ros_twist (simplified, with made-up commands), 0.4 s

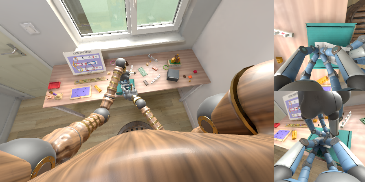R 543 7 866, 83 36 -44, -17 -58 -80, 3, tips 0 -12 178, 14 -1 177, 2 10 179, -10 0 178. L 627 -5 843, 0 0 -100, -81 -59 0, 14, tips 0 17 179, 17 1 178, -1 -17 178, -18 0 179. Base. Camera 92 -14 1711, 42 -9 -90, -22 -98 0

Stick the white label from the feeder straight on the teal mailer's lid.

right_twist: {linear: {x: 0.000, y: 0.000, z: 0.000}, angular: {x: 0.00, y: 0.00, z: 0.00}}
right_gripper: {position: 0.011}
right_thumb: {thumb_x: 0.000, thumb_y: -0.016, thumb_z: 0.002}
right_index: {index_x: 0.017, index_y: -0.001, index_z: 0.002}
right_middle: {middle_x: 0.001, middle_y: 0.021, middle_z: 0.004}
right_ring: {ring_x: -0.023, ring_y: 0.001, ring_z: 0.005}
left_twist: {linear: {x: 0.000, y: 0.000, z: 0.000}, angular: {x: 0.00, y: 0.00, z: 0.00}}
left_gripper: {position: 0.020}
left_thumb: {thumb_x: 0.000, thumb_y: 0.000, thumb_z: 0.000}
left_index: {index_x: 0.000, index_y: 0.000, index_z: 0.000}
left_middle: {middle_x: 0.001, middle_y: -0.002, middle_z: 0.001}
left_ring: {ring_x: 0.000, ring_y: 0.000, ring_z: 0.000}
cmd_vel: {linear: {x: 0.000, y: 0.000}, angular: {z: 0.000}}
